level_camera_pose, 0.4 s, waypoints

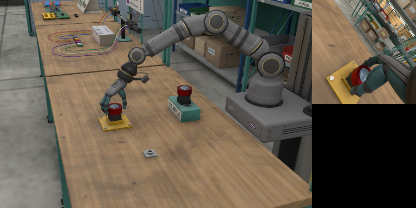R -144 588 1212, 2 100 3, -85 3 -52, 63, tips 12 1 105, 20 77 105, 5 77 105. Base. Camera 653, 1 42 91, 100 -2 0
R464647553502600503415503448063t500500500i500500500m500500500 B500500500

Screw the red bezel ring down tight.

R463646554500600500465500407063
